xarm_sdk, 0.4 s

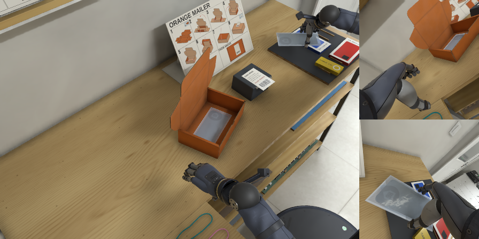R 406 -604 963, 5 -4 -100, 35 -93 5, 87, tips 14 -3 125, 24 99 126, 6 99 125, -10 43 56, -22 41 51. L 507 265 965, 22 -11 -97, -88 41 -25, 84, tips 15 3 124, 21 -96 125, 4 -96 125, -13 -97 122, -28 -96 107. Base. Camera 347 742 1855, 29 -58 -76, -89 -45 0
right.set_servo_cartesian([405.9, -604.4, 963.4, 176.9, -2.1, 20.7])
right.set_gripper_position(769)
right.move_thumb(14.4, -2.8, 124.7)
right.move_index(23.6, 98.9, 126.1)
right.move_middle(6.0, 99.3, 125.0)
right.move_ring(-10.0, 43.1, 55.6)
right.move_little(-21.8, 41.4, 50.7)
left.set_servo_cartesian([506.8, 265.4, 964.9, -165.7, -0.2, -115.1])
left.set_gripper_position(743)
left.move_thumb(14.6, 2.6, 124.1)
left.move_index(21.1, -96.2, 125.4)
left.move_middle(4.3, -96.3, 125.3)
left.move_ring(-12.7, -97.1, 122.0)
left.move_little(-27.6, -95.9, 106.6)
base.move(0.0, 0.0, 0.0)

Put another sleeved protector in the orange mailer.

right.set_servo_cartesian([446.3, -511.2, 963.1, 176.1, -2.2, 38.5])
right.set_gripper_position(640)
right.move_thumb(14.7, 17.7, 125.8)
right.move_index(22.7, 91.3, 128.1)
right.move_middle(6.0, 86.8, 125.5)
right.move_ring(-10.1, 43.4, 55.4)
right.move_little(-21.4, 41.3, 50.7)
left.set_servo_cartesian([506.8, 265.5, 964.5, -165.6, -0.2, -115.1])
left.set_gripper_position(748)
left.move_thumb(14.4, 2.6, 124.1)
left.move_index(21.2, -95.7, 125.9)
left.move_middle(4.3, -95.6, 125.3)
left.move_ring(-12.7, -97.2, 122.0)
left.move_little(-28.0, -97.6, 105.6)
base.move(0.1, 0.0, 0.0)
